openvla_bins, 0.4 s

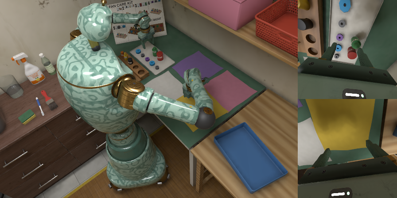R 248 12 1364, 14 60 79, 59 59 -56, 110. L -4 -388 1710, 15 61 78, 79 -54 27, 66. Base. Camera 1237, -14 -60 -79

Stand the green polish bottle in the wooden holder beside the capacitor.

128 128 128 128 128 128 255 158 134 157 128 128 128 152 128 128 128
